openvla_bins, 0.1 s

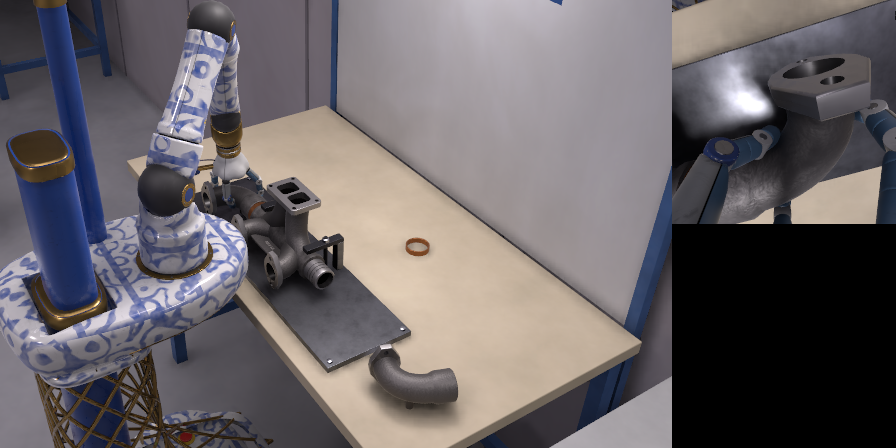R -261 -62 2087, 0 76 65, 23 -63 74, 79, tips 0 -12 149, 58 32 147, -56 30 148. Base. Camera 1231, 2 -81 -58

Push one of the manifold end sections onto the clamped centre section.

128 128 128 128 128 128 95 129 114 136 149 145 129 108 144 132 128 128 128
